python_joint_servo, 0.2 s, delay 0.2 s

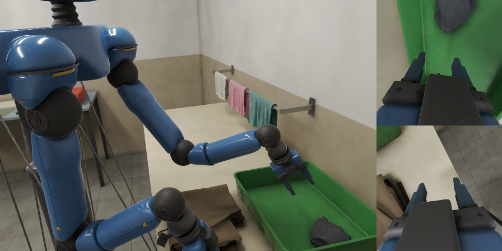R joints 6 -13 136 3 -95 -5, 426 -244 114, 47 -1 -88, 0 -100 0, 60. L joints -16 31 84 -12 -86 -68, 698 84 149, 52 7 -85, -84 -13 -52, 60. Torso joints 647. Base. Camera 459 -752 702, -14 92 -36, 99 13 -7
right.servo_j([0.112, -0.222, 2.370, 0.048, -1.663, -0.093])
right.gripper.move(0.060)
left.servo_j([-0.285, 0.545, 1.458, -0.212, -1.495, -1.180])
left.gripper.move(0.060)
torso.move(0.647)
base.move(0.000, 0.000, 0.000)

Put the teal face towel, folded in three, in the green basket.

left.servo_j([-0.294, 0.563, 1.464, -0.215, -1.578, -1.159])
